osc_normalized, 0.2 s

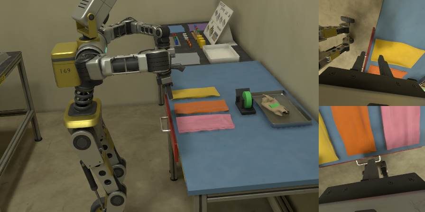R 395 -53 977, 18 0 -98, -1 -100 0, 0. L 400 208 1009, 0 -14 -99, 100 -1 0, 38. Base. Camera 238 -1640 1713, 6 90 -44, 99 -9 -6

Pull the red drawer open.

[-0.024, 0.031, -0.056, -0.005, 0.019, 0.000, 1.00, 0.000, 0.000, 0.000, 0.000, 0.000, 0.000, 0.30, 0.000, 0.000, 0.000]
